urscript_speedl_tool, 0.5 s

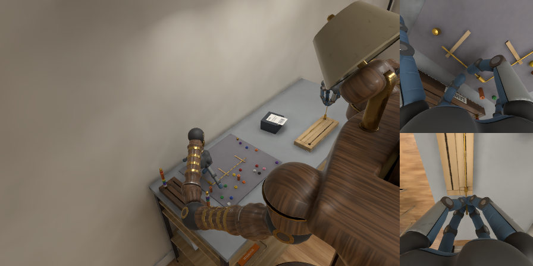R 702 1021 1452, -4 100 -1, 6 2 100, 0, tips 0 -8 179, 9 0 180, 0 10 180, -9 0 180. L -104 1146 1040, 0 100 0, 73 0 68, 12, tips 0 16 163, 146 0 158, 0 -16 163, -146 0 157. Base. Camera 2023, -6 63 77, 100 10 0

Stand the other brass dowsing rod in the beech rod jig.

speedl(in_tool([0.001, -0.001, 0.015, -0.03, -0.02, 0.00]), a=5) # right
rq_move(255) # right
set_thumb([0.000, 0.000, 0.000]) # right
set_index([0.000, 0.000, 0.000]) # right
set_middle([0.000, 0.000, 0.000]) # right
set_ring([0.000, 0.000, 0.000]) # right
speedl(in_tool([0.000, 0.001, 0.024, 0.00, 0.00, 0.00]), a=5) # left
rq_move(239) # left
set_thumb([0.000, 0.000, 0.000]) # left
set_index([0.000, 0.000, 0.000]) # left
set_middle([0.000, 0.000, 0.000]) # left
set_ring([0.000, 0.000, 0.000]) # left
set_base([0.000, 0.000, 0.000])
